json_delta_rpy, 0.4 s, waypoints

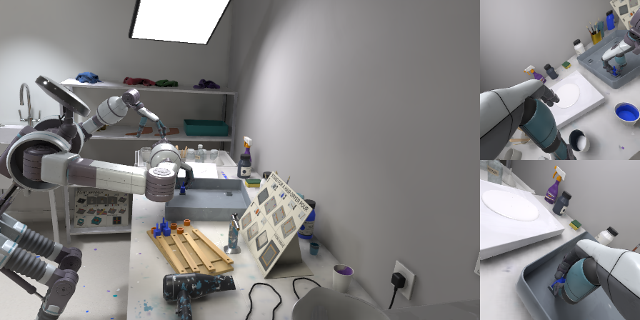R 709 120 850, 0 -1 -100, 97 24 0, 11, tips 22 45 152, 30 73 153, 6 79 155. L 564 463 1046, 0 1 -100, -99 17 0, 119, tips 21 14 152, 30 -130 154, 6 -130 154. Base. Camera 422 -1787 1560, 29 92 -27, 96 -28 8

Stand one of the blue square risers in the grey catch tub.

{"right": {"position": {"x": -0.3, "y": 1.7, "z": -9.5}, "rotation": {"roll": 0.0, "pitch": -0.1, "yaw": 0.4}, "grip": 0.00, "thumb": {"thumb_x": 1.0, "thumb_y": 23.2, "thumb_z": -9.3}, "index": {"index_x": -0.5, "index_y": -12.1, "index_z": -4.4}, "middle": {"middle_x": 1.0, "middle_y": -13.8, "middle_z": -5.0}}, "left": {"position": {"x": 0.1, "y": -0.1, "z": 0.1}}}
